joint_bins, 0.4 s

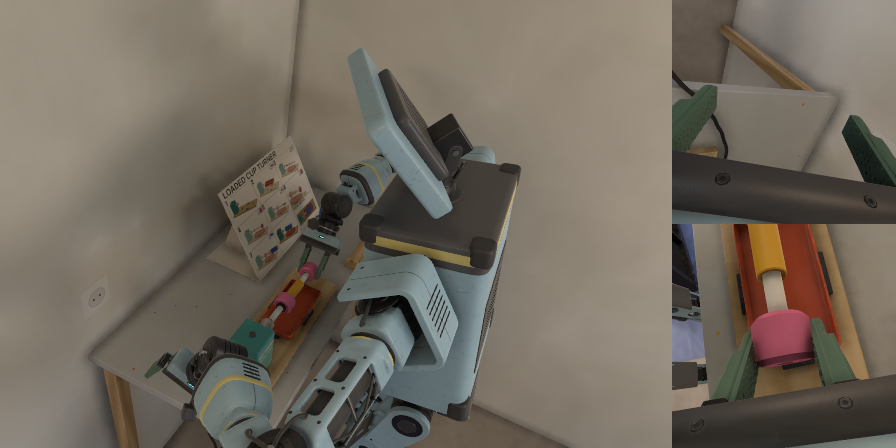R joints 78 59 -103 123 84 -34 -33, 317 -126 96, 0 65 -76, 100 -2 -1, 42. L joints 64 89 -80 132 39 -53 -21, 380 398 149, 55 3 -83, 83 11 55, 110. Torso joints 505. Base. Camera -65 911 1135, 24 -76 -61, -90 -40 14

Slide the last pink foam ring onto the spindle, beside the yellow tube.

128 128 128 128 127 128 130 96 128 128 128 129 128 127 128 255 128 128 128 128
